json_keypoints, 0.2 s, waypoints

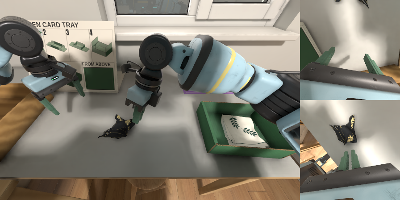R 455 40 850, -20 26 -94, 86 -41 -30, 10. L 517 284 862, -1 -1 -100, -87 49 0, 90. Base. Head 0 46. Camera 241 0 1153, 70 0 -72, 0 -100 0
{"right": {"points": [479.7, 8.4, 963.7, 442.5, 45.8, 854.9, 468.1, 33.8, 846.0]}, "left": {"points": [517.4, 284.7, 982.5, 468.7, 311.4, 862.6, 564.7, 256.8, 862.3]}, "base": [0.0, 0.0, 0.000], "head": [-0.001, 0.799]}

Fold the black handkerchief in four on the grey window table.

{"right": {"points": [485.6, 3.6, 959.8, 445.8, 43.3, 852.7, 473.2, 35.5, 843.8]}, "left": {"points": [517.4, 284.6, 982.5, 468.7, 311.3, 862.6, 564.7, 256.7, 862.4]}, "base": [0.0, -0.1, 0.000]}
